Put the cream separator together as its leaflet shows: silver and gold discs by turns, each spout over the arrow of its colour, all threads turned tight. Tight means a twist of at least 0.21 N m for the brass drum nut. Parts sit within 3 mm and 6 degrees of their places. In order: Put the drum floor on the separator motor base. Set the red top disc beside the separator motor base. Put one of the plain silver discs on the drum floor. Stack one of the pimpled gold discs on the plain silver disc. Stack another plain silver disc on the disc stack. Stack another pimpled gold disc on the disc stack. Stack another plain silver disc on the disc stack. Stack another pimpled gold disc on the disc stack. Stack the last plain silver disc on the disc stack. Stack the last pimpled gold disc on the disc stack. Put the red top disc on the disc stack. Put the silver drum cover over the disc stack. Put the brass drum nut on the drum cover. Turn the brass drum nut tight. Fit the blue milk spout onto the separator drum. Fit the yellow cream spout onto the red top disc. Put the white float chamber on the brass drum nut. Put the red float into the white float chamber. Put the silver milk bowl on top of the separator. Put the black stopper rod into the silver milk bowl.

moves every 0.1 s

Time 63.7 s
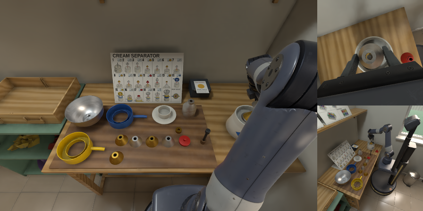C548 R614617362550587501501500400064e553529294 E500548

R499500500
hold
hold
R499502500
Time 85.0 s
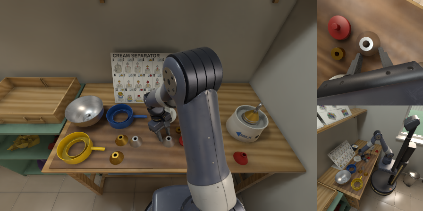C548 R509661346524594477431500428044e516541313 E500548

R514501480501496500500
R519500471500494500500
R522499468500490500500
R523499469500486500500
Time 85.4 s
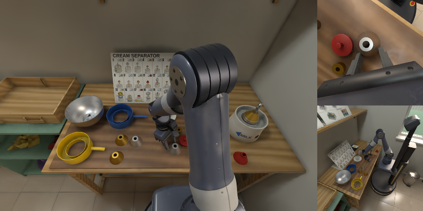C548 R517662335526595480440500420044e519536307 E500548

R524499471500484500500
R524499475500483500500
R523499480500483500500
R524499483500482500500
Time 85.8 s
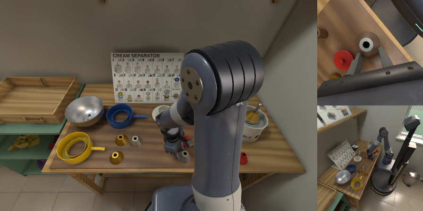C548 R527662325530595488462500407044e523532299 E500548

R526500485500482500500
R528500487500483500500
R532499489500484500500
R536499491500484500500
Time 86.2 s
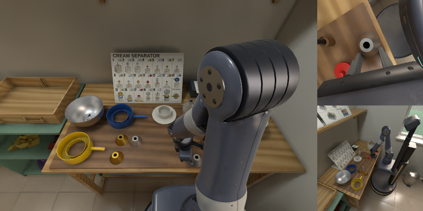C548 R539662320532595496487500401044e529529294 E500548

R539500495500487500500
R540500498500491500500
R538500502500494500500
R533499503500497499500
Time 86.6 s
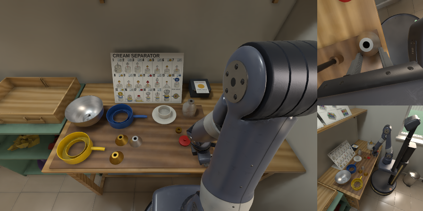C548 R555662320532595500500500400044e537527292 E500548

R525499504501499499500
R519500504
R514500502
R511499502
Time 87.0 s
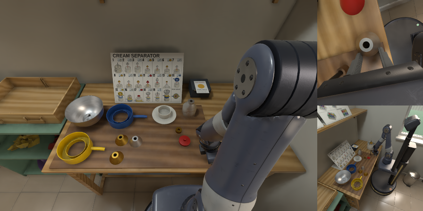C548 R563662321532595500501500400044e541528292 E500548

R507499501500499500500
hold
hold
R500500500
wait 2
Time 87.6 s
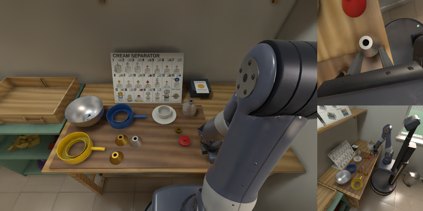C548 R564662321532595501502500400044e542528292 E500548

R500500500
hold
R500500501
hold
R500500500
hold
R500500499500500500530
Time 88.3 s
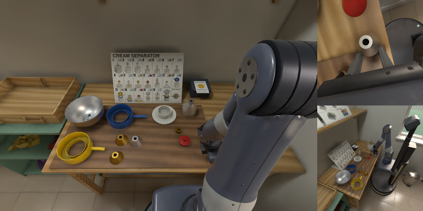C548 R564662321532595501501500400044e542528293 E500548

hold
R500500500
hold
hold
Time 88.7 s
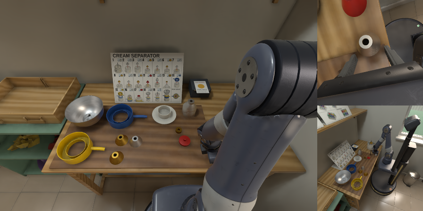C548 R564662321532595501501500400074e542528293 E500548

hold
R504500500
R509500500
R514501500
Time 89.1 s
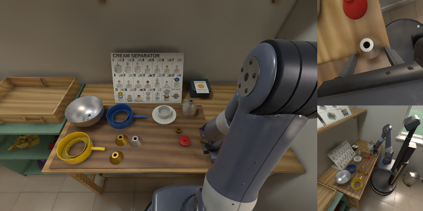C548 R566662321532595501502500400074e543528293 E500548

R518502500500500501500
R516504500
R508507500
R502506500
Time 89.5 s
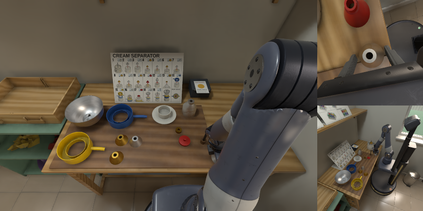C548 R571664322531595501501500400074e547529296 E500548

R500503499
hold
R500500500
R500500500500500500494
